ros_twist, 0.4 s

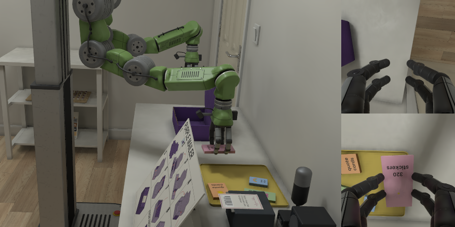R 541 -362 92, 1 -1 -100, -7 100 -1, 49, tips 18 -32 146, 18 33 146, -18 33 146, -18 -32 146. L 493 320 142, 1 -10 -99, -8 99 -10, 31, tips 18 23 147, 18 -23 147, -18 -23 147, -18 23 147. Base. Camera 290 -1660 689, 5 94 -34, 100 -4 5

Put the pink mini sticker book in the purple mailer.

right_twist: {linear: {x: -0.067, y: 0.206, z: 0.044}, angular: {x: 0.00, y: 0.00, z: -0.03}}
right_gripper: {position: 0.034}
right_thumb: {thumb_x: 0.000, thumb_y: 0.000, thumb_z: 0.000}
right_index: {index_x: 0.000, index_y: 0.000, index_z: 0.000}
right_middle: {middle_x: 0.000, middle_y: 0.000, middle_z: 0.000}
right_ring: {ring_x: 0.000, ring_y: 0.000, ring_z: 0.000}
left_twist: {linear: {x: 0.000, y: 0.001, z: -0.001}, angular: {x: 0.00, y: 0.00, z: 0.00}}
left_gripper: {position: 0.030}
left_thumb: {thumb_x: 0.000, thumb_y: 0.000, thumb_z: 0.000}
left_index: {index_x: 0.000, index_y: 0.000, index_z: 0.000}
left_middle: {middle_x: 0.000, middle_y: 0.000, middle_z: 0.000}
left_ring: {ring_x: 0.000, ring_y: 0.000, ring_z: 0.000}
cmd_vel: {linear: {x: 0.000, y: 0.000}, angular: {z: 0.000}}
